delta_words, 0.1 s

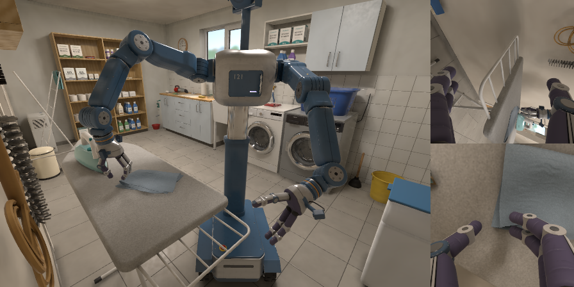R -364 370 666, 9 98 18, 100 -8 -6, 39, tips 0 -39 145, 12 18 146, -12 17 147. L 137 384 432, -85 40 -35, -37 -92 -15, 126, tips 0 76 146, 12 -74 147, -12 -74 147. Camera 1296, 0 34 94, 100 0 0

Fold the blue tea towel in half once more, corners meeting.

R up 17 tipaway 0 open 1t500500500i500500500m500500500 L up 1 near 1 tipaway 0t500500499i500500500m500500500
